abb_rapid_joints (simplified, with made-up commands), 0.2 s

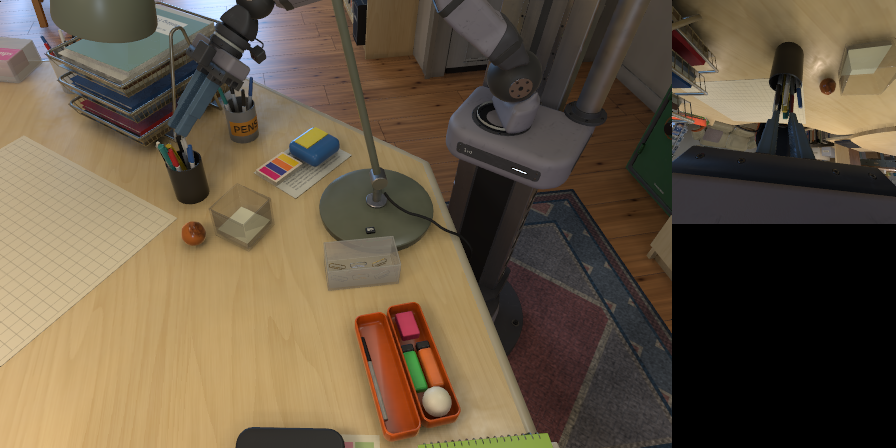R joints 54 38 67 41 43 -62, 554 -469 173, 70 -20 -69, 26 96 -1, 17. Torso joints 641. Camera 1025 222 732, -56 -39 -73, -57 82 0
MoveAbsJ [53.8,38.4,67.1,41.4,42.6,-61.9], v10, fine, tool0;
g_MoveTo 17.4;
Set_torso [641.4];

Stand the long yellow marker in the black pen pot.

MoveAbsJ [55.1,34.3,66.9,39.2,46.8,-59.2], v300, fine, tool0;
